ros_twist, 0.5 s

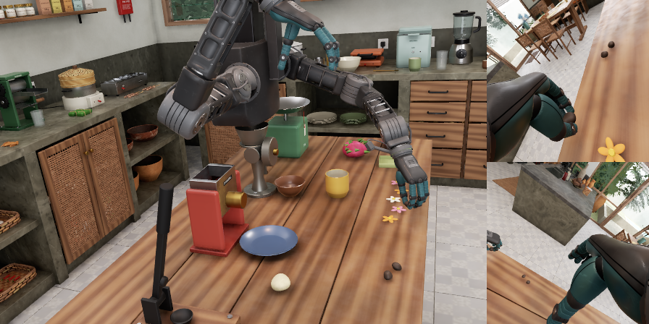R 355 -522 1381, 0 0 -100, 100 0 0, 96, tips 15 -12 123, 21 106 124, 4 106 125, -13 107 122. L 559 -214 917, 2 -3 -100, -63 78 -3, 15, tips 15 -32 124, 21 -62 125, 4 -62 125, -12 -56 122. Base. Camera 621 -1502 1548, -38 85 -35, 92 38 -9

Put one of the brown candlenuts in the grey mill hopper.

right_twist: {linear: {x: 0.000, y: 0.000, z: 0.000}, angular: {x: 0.00, y: 0.00, z: 0.00}}
right_gripper: {position: 0.096}
right_thumb: {thumb_x: 0.000, thumb_y: 0.000, thumb_z: 0.000}
right_index: {index_x: 0.000, index_y: 0.000, index_z: 0.000}
right_middle: {middle_x: 0.000, middle_y: 0.000, middle_z: 0.000}
right_ring: {ring_x: 0.000, ring_y: 0.000, ring_z: 0.000}
left_twist: {linear: {x: -0.177, y: 0.005, z: 0.142}, angular: {x: 0.03, y: 0.03, z: -0.65}}
left_gripper: {position: 0.001}
left_thumb: {thumb_x: 0.000, thumb_y: 0.000, thumb_z: 0.000}
left_index: {index_x: 0.000, index_y: 0.000, index_z: 0.000}
left_middle: {middle_x: 0.000, middle_y: 0.000, middle_z: 0.000}
left_ring: {ring_x: 0.000, ring_y: 0.000, ring_z: 0.000}
cmd_vel: {linear: {x: 0.000, y: 0.000}, angular: {z: 0.000}}
